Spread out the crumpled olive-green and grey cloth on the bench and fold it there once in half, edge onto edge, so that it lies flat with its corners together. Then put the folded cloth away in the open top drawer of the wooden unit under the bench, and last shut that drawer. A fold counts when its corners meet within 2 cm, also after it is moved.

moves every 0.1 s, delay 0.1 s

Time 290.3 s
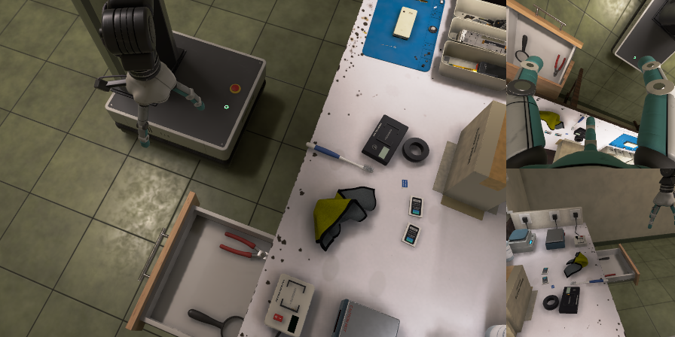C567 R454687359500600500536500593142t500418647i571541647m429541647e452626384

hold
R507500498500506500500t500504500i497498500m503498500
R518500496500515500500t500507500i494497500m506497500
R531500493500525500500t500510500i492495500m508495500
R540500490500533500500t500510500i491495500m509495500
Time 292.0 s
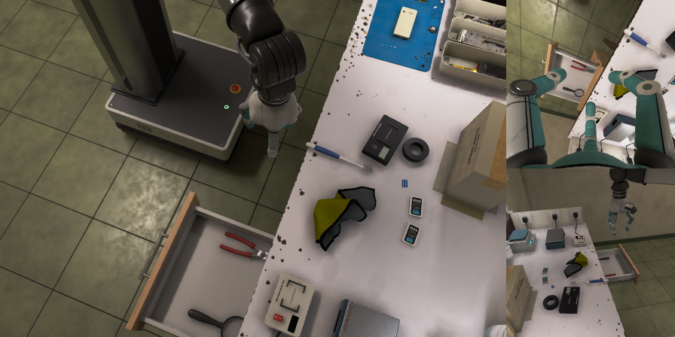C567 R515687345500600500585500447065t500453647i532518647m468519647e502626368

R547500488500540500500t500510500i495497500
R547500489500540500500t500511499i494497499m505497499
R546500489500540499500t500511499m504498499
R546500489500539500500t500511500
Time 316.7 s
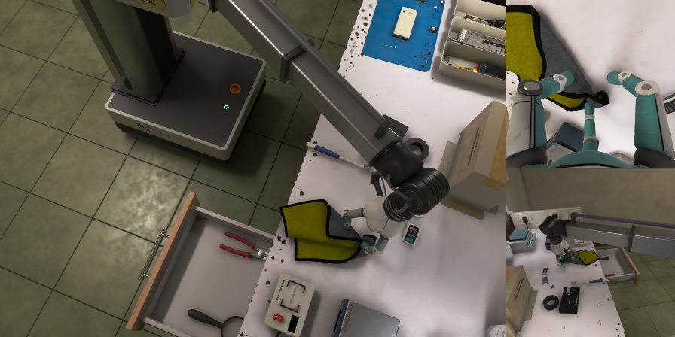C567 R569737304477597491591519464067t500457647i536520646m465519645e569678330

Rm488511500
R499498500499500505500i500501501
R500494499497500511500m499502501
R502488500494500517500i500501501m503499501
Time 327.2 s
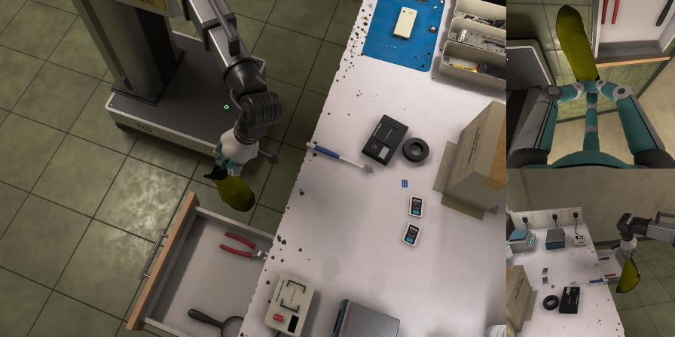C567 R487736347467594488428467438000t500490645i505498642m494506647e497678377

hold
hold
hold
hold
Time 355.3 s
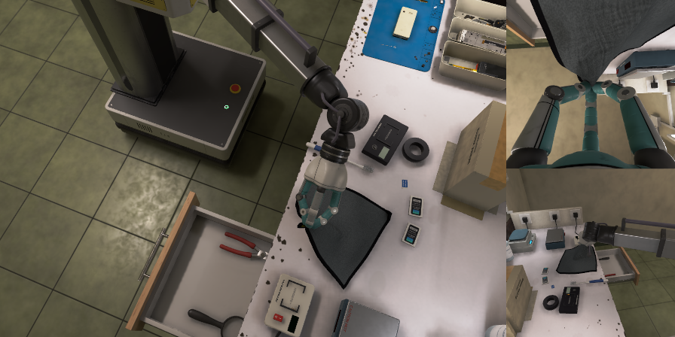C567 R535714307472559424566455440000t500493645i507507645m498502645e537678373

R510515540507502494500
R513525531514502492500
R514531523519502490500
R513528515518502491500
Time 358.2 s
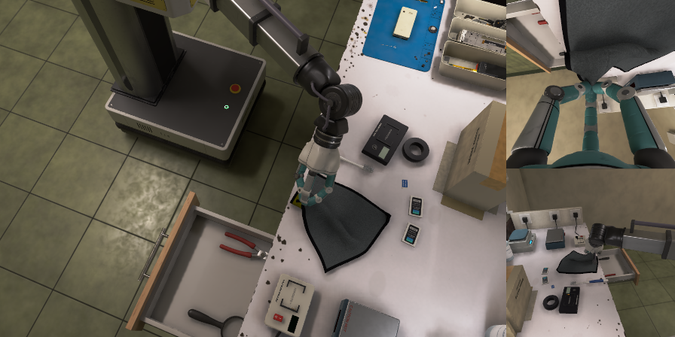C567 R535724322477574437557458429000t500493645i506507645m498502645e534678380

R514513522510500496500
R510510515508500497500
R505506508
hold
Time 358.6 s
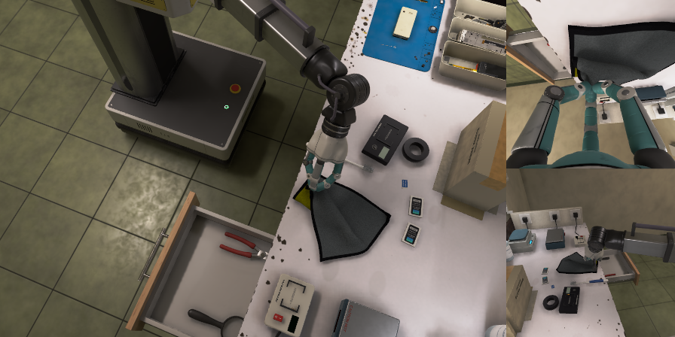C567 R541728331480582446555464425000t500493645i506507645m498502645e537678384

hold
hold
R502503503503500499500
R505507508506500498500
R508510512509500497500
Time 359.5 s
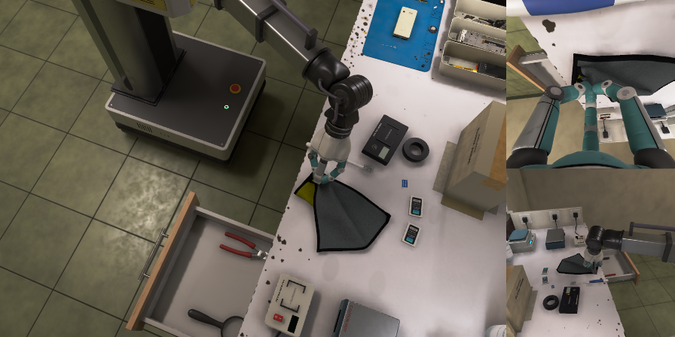C567 R545734338485591460554474420000t500493645i506507645m498502645e538678382

R504505506506500497500
hold
R501501501502500500500
hold
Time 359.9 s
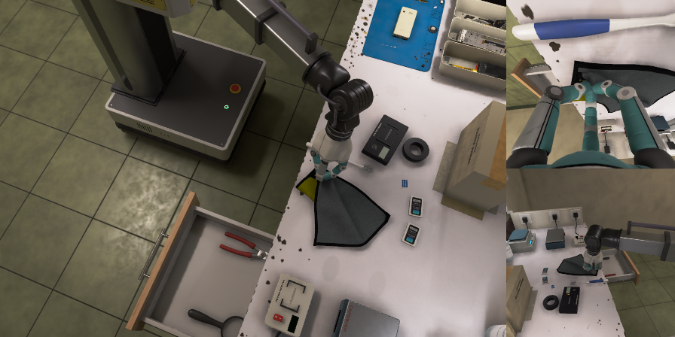C567 R547736341489594469553479418000t500493645i506507645m498502645e538678380

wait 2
Rt500519487i477483479m524486477
Rt500499497i496494494m503498493
Rt500480501i520509501m477513501
Rt500468502i529514502m468519502
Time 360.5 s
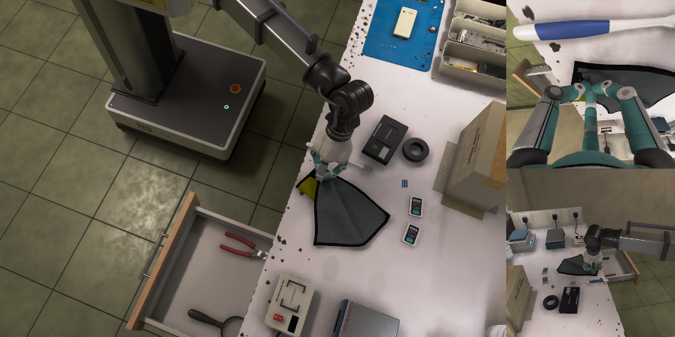C567 R547736341489595470553480417000t500490644i507506644m496502643e538678379

Rt500467503i528515503m470517504
Rt500472500i519511501
Rt500478500i510506500m493504500
Rt500483501i502501501
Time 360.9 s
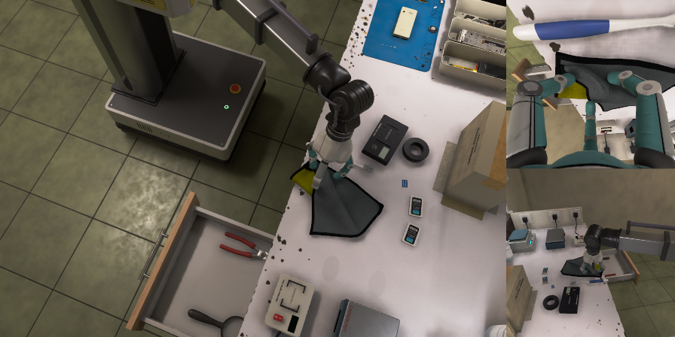C567 R547736341489595470553480417061t500463645i535520646m467519647e538678379

Rt500487502
Ri498499500
Rt500490502
Rt500491503
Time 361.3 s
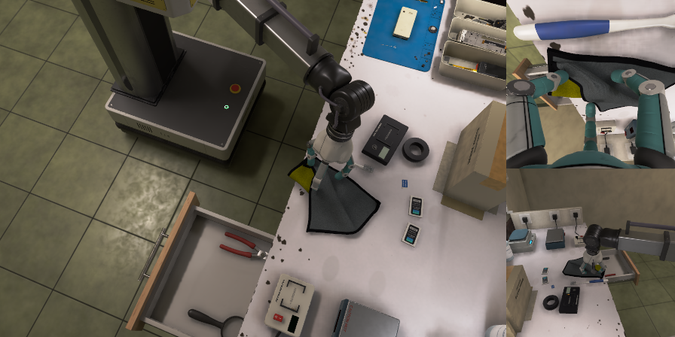C567 R547736341488595471553481417070t500455645i537521647m464521647e539678379

Rt500492503
R500500500498500499500t500492503
R500497500494500500500t500492502
R500493500489500502500t500492502
R500488501484500504500t500493502
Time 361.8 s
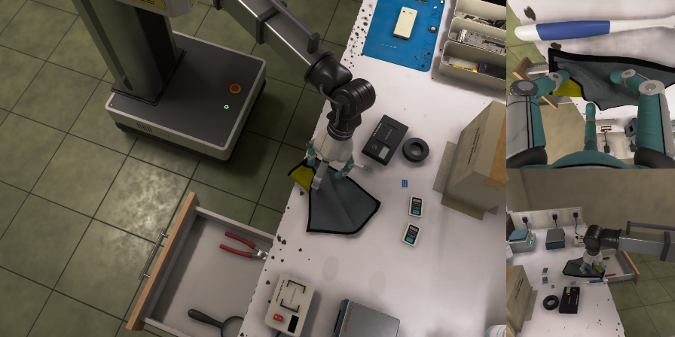C567 R547735341487594468553479418069t500456646i536521646m464521647e539678380

R500482501481501505500t500495502
R498480494481502506500t500499501
R497480483484505506500t500498499i499499500m501499500
R495484471488507504500t500505498i496497500m504497500
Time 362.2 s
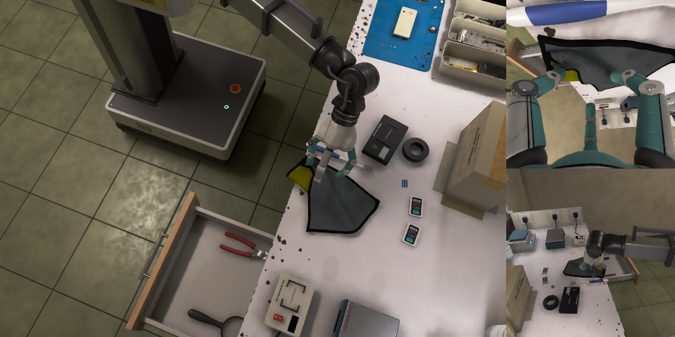C567 R546728338478581446553463424072t500451648i536521646m464520647e543678390

R494489463491509502500t500509499i493496500m507496500
R491496459496511499500t500512499i491495500m510495500
R490503457501511497500t500511500i490494500m510494500
R489506457504511496500t500511500i491495500m504498500
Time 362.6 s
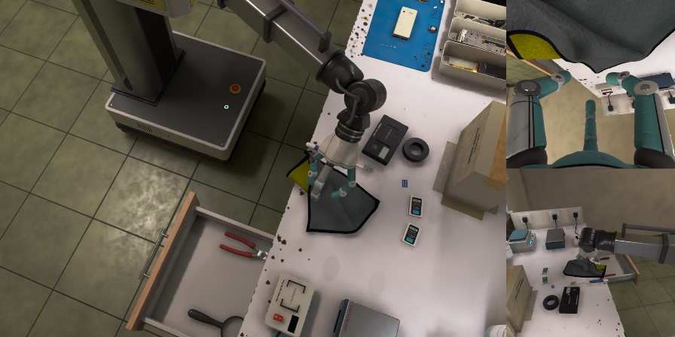C567 R544725324470577443544458420054t500461647i529516647m472516647e545678381

R490507458504511496500t500511500i496498500m504497500
R492505467503509497500t500503500m502499500
R494503477502507498500t500507497i489494496m512493496
R497501489t500502500i499499500m501499500
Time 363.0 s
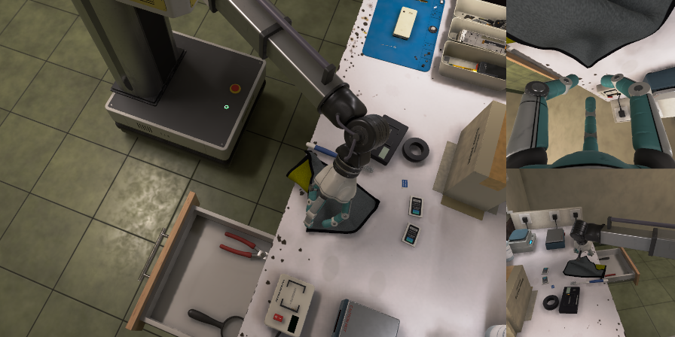C567 R540728309467581452530461413039t500470647i523513647m477513647e545678361

R499501495t500502500m500500501
Rt500508498i491495496m509495496
Rt500500501i502501501m498501501
Rt500500501i499500500m500501500
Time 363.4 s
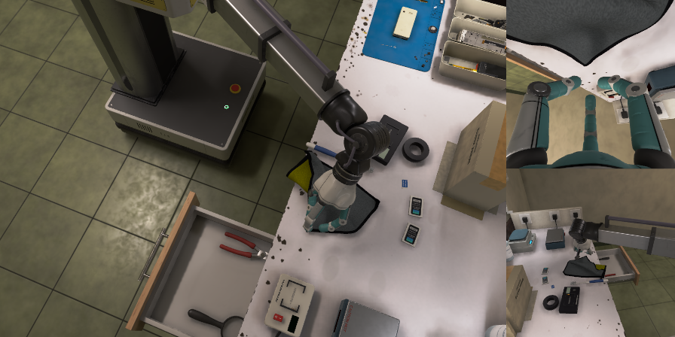C567 R539728307467582453528461412023t500477645i516509644m484509644e545678357

R500502500502500498500i506504502m494504502
R500507500505500496500
R500511499508500494500
R500515499511501492500
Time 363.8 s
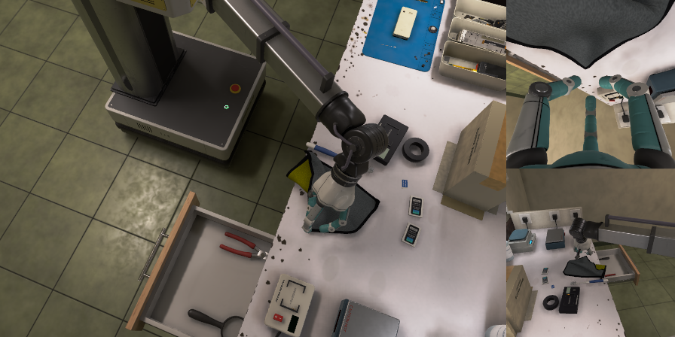C567 R539730307470585456527464411032t500475647i520512646m480512646e544678355

R499515499513501490500
R498514499514501489500
R499512499514501489500
R498510499514501489500
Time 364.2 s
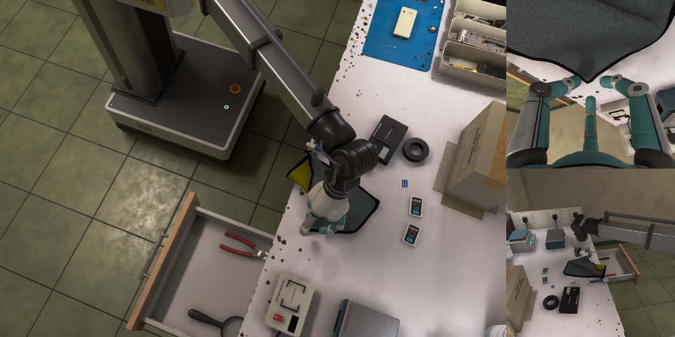C567 R539737307483595475521479405033t500475647i521512646m479512646e537678344

R499508499514500490500
R499506499514500490500
R499504499513501491500
R499502499510501493500
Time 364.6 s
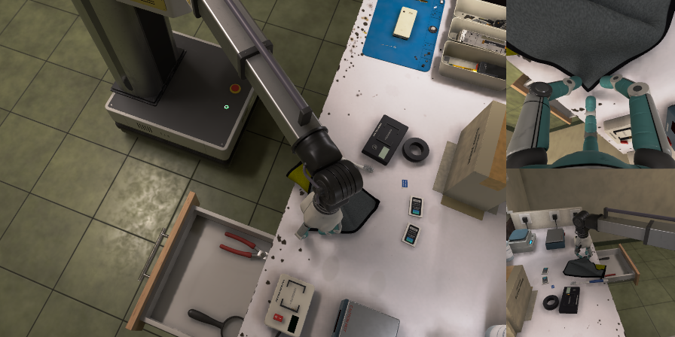C567 R539739308496600494519495402032t500477646i521513646m479512646e530678333

R500501500506500495500i501500501
hold
Rt500498501
Ri502499501
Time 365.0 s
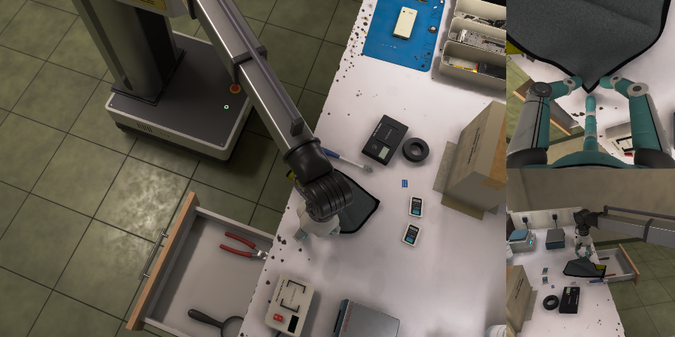C567 R539739308501600500518500402032t500476646i520512646m479512646e528678330

Rt500498501
Rt500500501i500499501m501499500
Rt500504500i497498500m503498500
Rt500504500i496498500
Rt500505500i496497500m504498500
Rt500504500i497498500m504498500
Rt500504500i497498500m504498500
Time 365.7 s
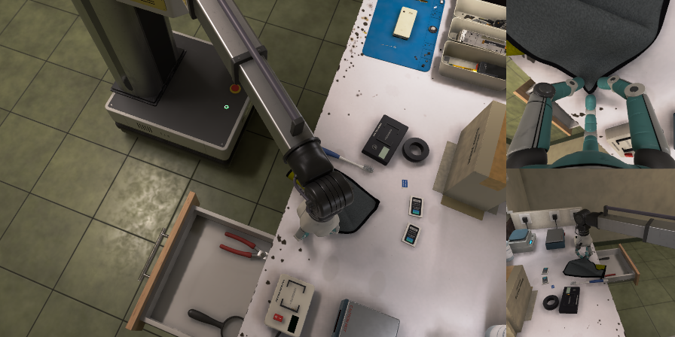C567 R539739308501600500519500402024t500481646i517510646m482511646e528678330

Rt500504500i497498500m504498500
Rt500504500m504498500
Rt500504500i497498500m504497500
Rt500504501i497498501m504497500
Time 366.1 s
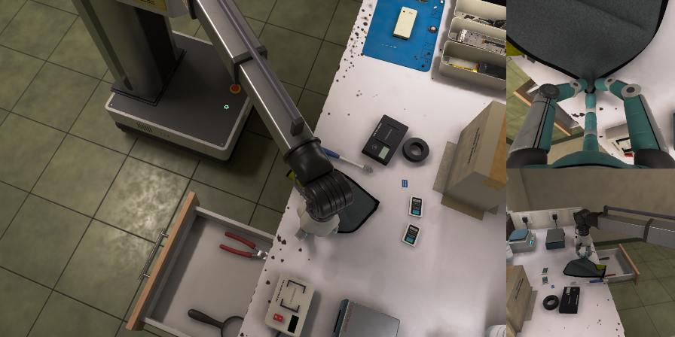C567 R539739308501600500519500402015t500486646i513508646m486508646e528678330

Rt500504501i497498501m504497500
Rt500504500i497498500m504497500
R500501499t500501500i496497500m505497500
Rt500500499i495497499m506496499
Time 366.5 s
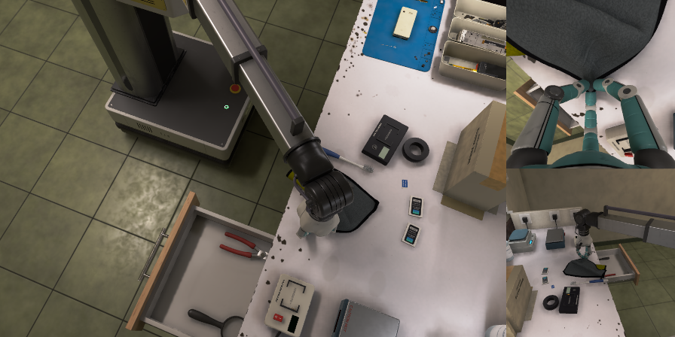C567 R539739308501600500519500402008t500490647i511507647m490506647e528678330

Ri500499500m506496499
Rt500502499i498499499m503498498
Rt500512495i486492492m515491490
Rt500522487i474486481m527485478
Rt500528482i467481472m534480469
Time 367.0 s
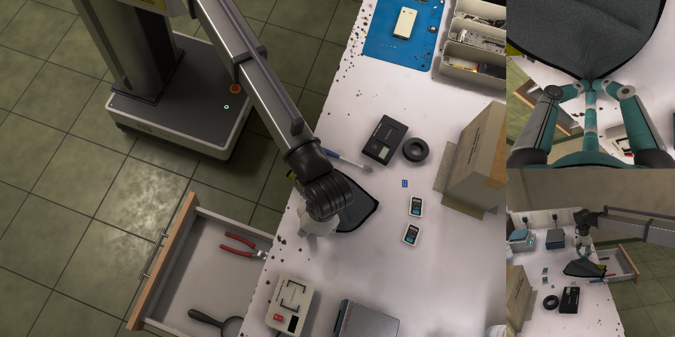C567 R539739308501600500519500402003t500491646i509506646m493505647e528678330

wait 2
R501500499494500503500
R503499499488500505500
R505496500482499508500
R505492499479499509500
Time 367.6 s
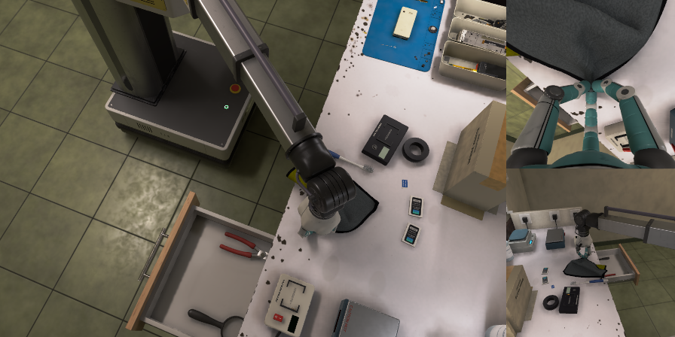C567 R540739307498600493519493402003t500491646i508506646m493505647e529678334

R506487499477499510500
R505483499477499510500
R507479501477499510500t500525483
R510476505478498510500
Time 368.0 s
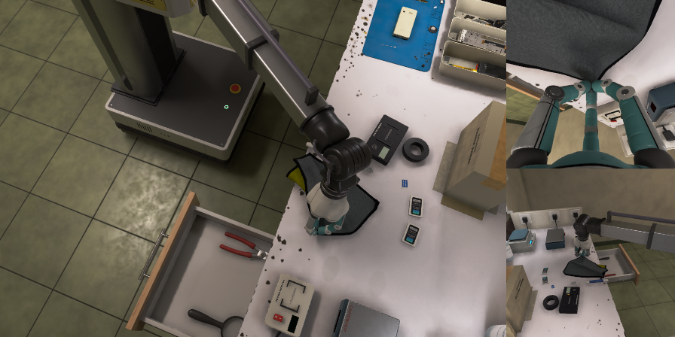C567 R542735306486592464523467408003t500492646i508506646m493506647e537678350

R518473515479497511500
R526472524480495511500
R533475529484494511500
R536481526490494510500
